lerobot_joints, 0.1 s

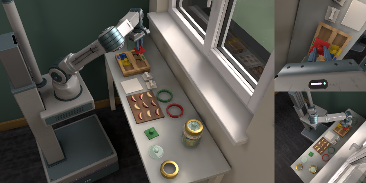R joints 47 50 84 103 124 -75 121, 553 45 145, 7 -3 -100, -94 -33 -6, 23. Torso joints 394. Base. Camera -58 -1118 1079, 32 63 -71, 89 -46 -1
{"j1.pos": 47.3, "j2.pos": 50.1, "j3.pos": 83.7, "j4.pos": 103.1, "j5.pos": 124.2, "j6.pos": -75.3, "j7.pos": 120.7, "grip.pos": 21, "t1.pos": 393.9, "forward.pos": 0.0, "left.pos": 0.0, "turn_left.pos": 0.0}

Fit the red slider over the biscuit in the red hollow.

{"j1.pos": 51.6, "j2.pos": 51.8, "j3.pos": 81.8, "j4.pos": 107.4, "j5.pos": 121.3, "j6.pos": -71.3, "j7.pos": 118.8, "grip.pos": 15, "t1.pos": 394.0, "forward.pos": -0.1, "left.pos": 0.0, "turn_left.pos": 0.0}
